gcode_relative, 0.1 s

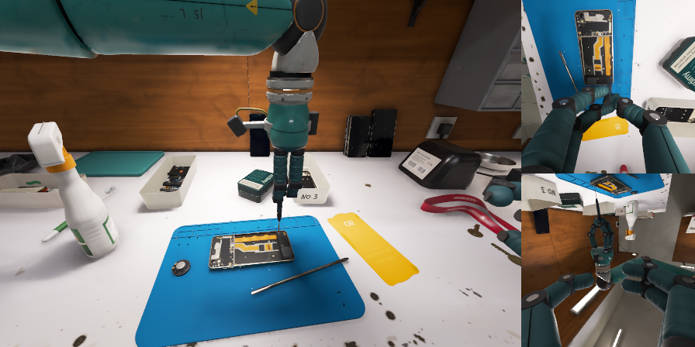R 338 -223 932, 50 87 0, -87 50 -1, 33, tips 0 -26 130, 12 25 131, -12 24 131. L 473 -42 863, 1 -1 -100, 100 2 1, 0, tips 0 9 145, 12 -7 147, -12 3 143. Base. Head -1 29. Camera 198 -1 1047, 88 -1 -48, -1 -100 0

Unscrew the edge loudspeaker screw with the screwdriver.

T1 G91 G1 X0.0 Y0.0 Z0.0 A0.0 B0.0 C0.0 S33.7
T2 G91 G1 X0.7 Y-1.4 Z0.8 A-0.1 B0.0 C6.6 S0.0
